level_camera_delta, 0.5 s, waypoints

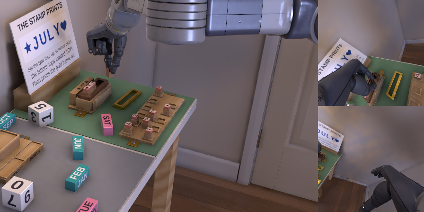R 208 300 1375, 0 100 0, -81 0 59, 96, tips 15 -12 123, 21 106 124, 4 106 125, -13 107 122, -28 104 102. L -70 551 1159, 0 100 0, 53 0 -85, 1, tips 15 -34 124, 16 -57 126, 6 -45 63, -10 -42 56, -22 -42 51. Camera 1451, 4 49 87, 100 -9 0

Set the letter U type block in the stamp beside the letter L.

R500499500 L468513500500429500499t501488497i502512496m500501500r499500501l500500500
